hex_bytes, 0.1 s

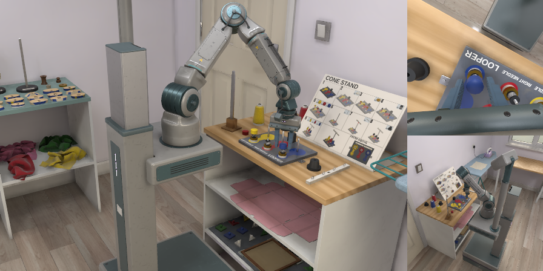R 320 700 1560, 0 100 0, -91 0 42, 41. Base. Camera 1524, 0 39 92, 100 -1 0

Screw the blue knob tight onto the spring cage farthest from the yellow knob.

802801804800803567A15800800800
